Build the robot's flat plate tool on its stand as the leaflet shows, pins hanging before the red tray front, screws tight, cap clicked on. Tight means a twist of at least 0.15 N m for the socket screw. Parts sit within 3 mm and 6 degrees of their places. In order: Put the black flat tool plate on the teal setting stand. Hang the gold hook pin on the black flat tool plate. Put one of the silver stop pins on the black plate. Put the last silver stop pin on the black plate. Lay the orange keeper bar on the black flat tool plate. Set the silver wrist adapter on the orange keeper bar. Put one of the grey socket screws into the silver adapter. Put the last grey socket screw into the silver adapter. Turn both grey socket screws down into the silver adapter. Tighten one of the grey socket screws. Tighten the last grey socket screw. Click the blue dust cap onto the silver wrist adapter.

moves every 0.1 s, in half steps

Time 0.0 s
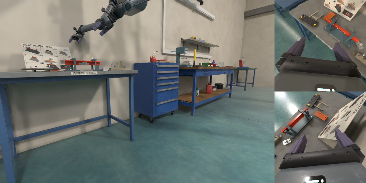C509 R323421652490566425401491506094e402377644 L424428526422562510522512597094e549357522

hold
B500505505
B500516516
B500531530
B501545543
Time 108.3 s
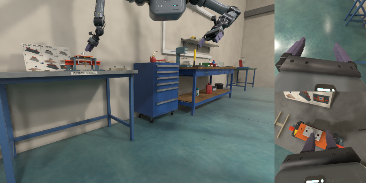C509 R384455591439576521533500595029e426325584 L608461467438562451446512584094e698389552

R588542546490500469500
R588542546488500469500
R587542543488500469500
R587542543490500469500
R589542544490500469500
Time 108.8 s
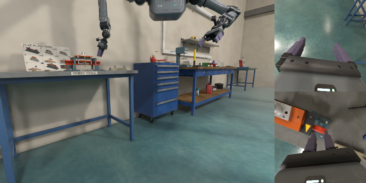C509 R408467604463592513533500595028e425326584 L608461467438562451446512584094e698389552

R589540544488500469500
R589538544488500469500
R586538545488500469500
R585538543488500471500
R577534539491500474500
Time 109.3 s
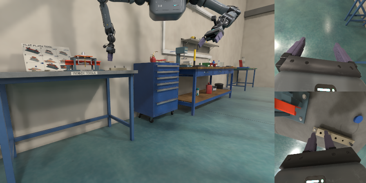C509 R432477616491600503533500594028e424336588 L608461467438562451446512584094e698389552

R563526532492500478500
R541516519495502487500
R518506510
R504502501500500498500
hold
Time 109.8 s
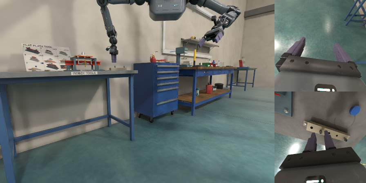C509 R440480619500600500533500594028e424342591 L608461467438562451446512583094e698389552

R498500500
R498506500
R500520500
R502530500
R500530500
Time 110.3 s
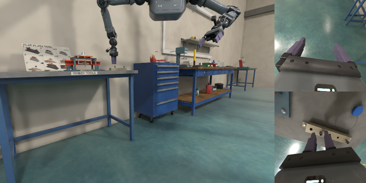C509 R440485619500600500533500594028e424346592 L608461467438562451446512584094e698389552

R500530500
R500530500
R500522498
R500510498
hold
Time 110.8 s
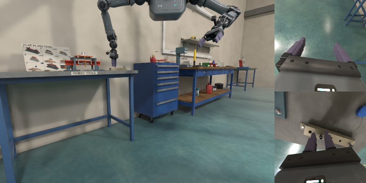C509 R440491619500600500533500594028e425351594 L608461467438562451446512584094e698389552

hold
R500500500500500500472
hold
hold
hold
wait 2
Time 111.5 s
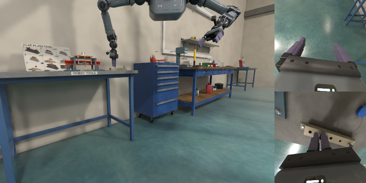C509 R440491619500600500533500594012e425351594 L608461467438562451446512584094e698389552

hold
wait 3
R500474502
R498448500
R485436493500494500500
R473438484498488498500
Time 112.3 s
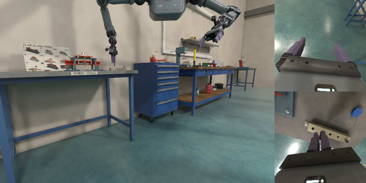C509 R438480618500600500530500595012e424343591 L608461467438562451446512584094e698389552

R451446473498480498500
R430454462500472500500
R422456454500468500500
R422456454500468500500
R423456457500468500500
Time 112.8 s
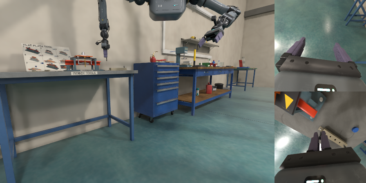C509 R418467607500600500503500600012e425327584 L608461467438562451446512583094e698389552

R421456456500468500500
R421456456500468500500
R421456456500468500500
R424456455500468500500
R423456457500468502500
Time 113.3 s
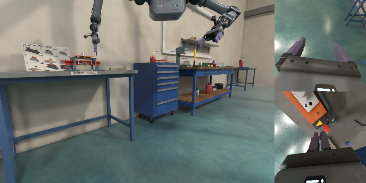C509 R397454595500600500473500596012e428317578 L608461467438562451446512583094e698389552

R421456456500470502500
R422456454500468500500
R422458454500468500500
R421466456500468500500
R423492457500468500500
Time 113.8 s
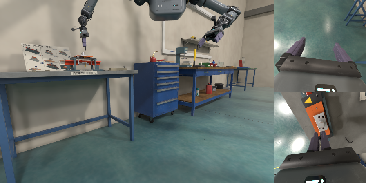C509 R375444583500600500445500583012e429316575 L608461467438562451446512583094e698389552

R431520461500472500500
R453542473500480502500
R476548487500490502500
R493532496
R498510500
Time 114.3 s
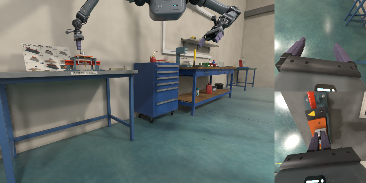C509 R366453578500600500435500576012e425329577 L608461467438562451446512583094e698389552

hold
hold
R500508500
R500514500
R502516500
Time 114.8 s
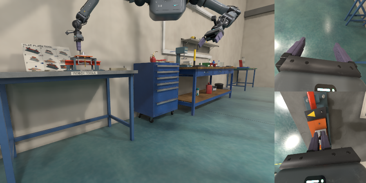C509 R366454577500600500435500576012e425330577 L608461467438562451446512583094e698389552

R500516502
hold
R500502500
R500500498
hold
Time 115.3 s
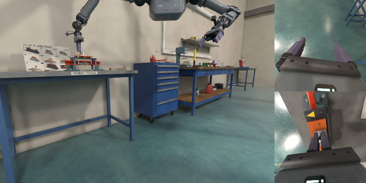C509 R366456577500600500435500576012e425332578 L608461467438562451446512583094e698389552

R500504500
R500516500
R500528500
R502530502
R500520500
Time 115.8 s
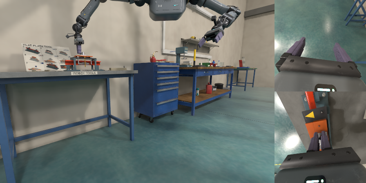C509 R366462578500600500435500576012e424337580 L608461467438562451446512583094e698389552

R498510500
hold
hold
R500504500500498500515
R500504500500498500510
R498504500500500502500
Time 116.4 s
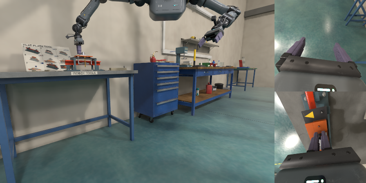C509 R366462578501600500434500575012e424338580 L608461467438562451446512584094e698389552

hold
R500502500
hold
R500496498500500500506
R506476501
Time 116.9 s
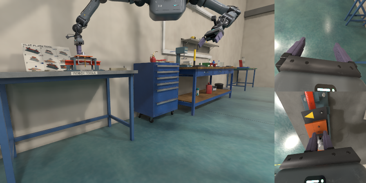C509 R366462578500600500435500576022e424337580 L608461467438562451446512584094e698389552

R515454507
R540458525498504500500
R568480543498506500500
R585498553500506498500
R587508552500506498500
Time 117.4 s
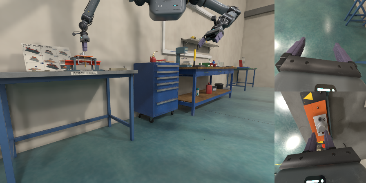C509 R380455586500600500437500578028e426323576 L608461467438562451446512584094e698389552

R587518552500506500500
R587524553500508500500
R585526553500508498500
R585526551500506498500
R587526553500506500500
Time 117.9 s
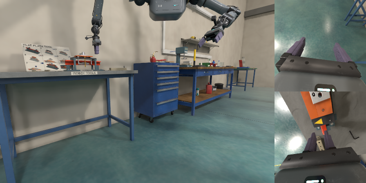C509 R403461600500600500442500582028e427322577 L608461467438562451446512584094e698389552

R587528553500506500500
R585528551500506500500
R585526551500506500500
R587526553500506500500
R587526552500506500500
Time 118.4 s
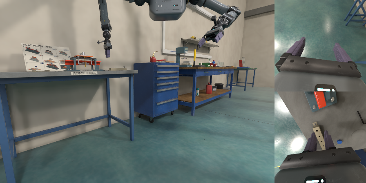C509 R427468615500600500447500585028e425331583 L608461467438562451446512584094e698389552

R585526551500506500500
R585526551500508500500
R585526553500508500500
R585526553500506498500
R585526551500506498500
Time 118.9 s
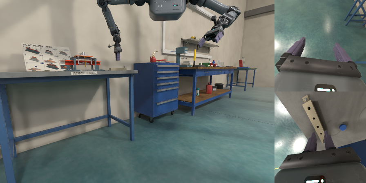C509 R451476629500600500453500588028e424345593 L608461467438562451446512584094e698389552

R581524550500506500500
R569520541500506500500
R552516532500504500500
R527508516
R509502504
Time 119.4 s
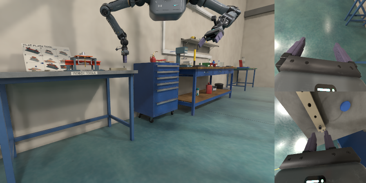C509 R467480639500600500457500590028e427358603 L608461467438562451446512584094e698389552

hold
hold
R498514500
R498528500
R500534500
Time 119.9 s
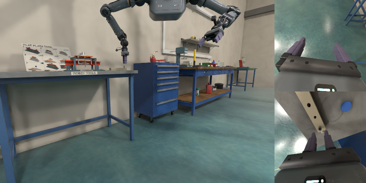C509 R467483639500600500457500590028e428360604 L608461467438562451446512584094e698389552

R500532500
R500530502
R500528502
R500518500
hold
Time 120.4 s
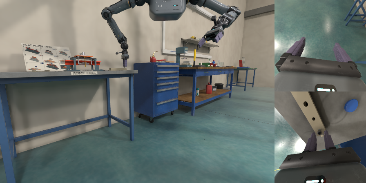C509 R467491639500600500457500590028e430365606 L608461467438562451446512584094e698389552

hold
R498498500500500500472
hold
hold
hold
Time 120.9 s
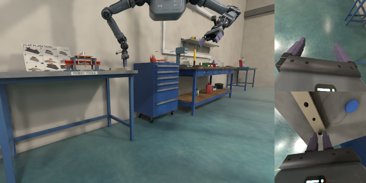C509 R467491639500600500457500590013e430364606 L608461467438562451446512584094e698389552

hold
hold
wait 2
R500474500
R496448499
R482438490
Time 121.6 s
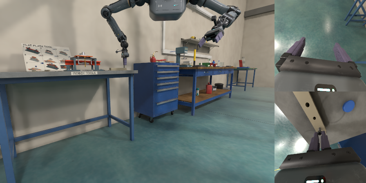C509 R467485639500600500457500590011e428361604 L608461467438562451446512584094e698389552

R463442480498502500500
R440454465500504500500
R424466455500504500500
R415472449500504500500
R414472451500504500500
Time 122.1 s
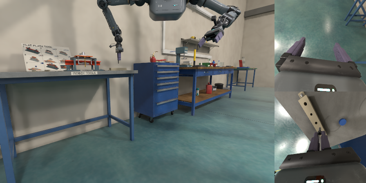C509 R450473629500600500459500591011e424344592 L608461467438561451446512583094e698389552

R414470451500504500500
R413470448500504500500
R413470448500504500500
R414470451500504500500
R414470451500504500500
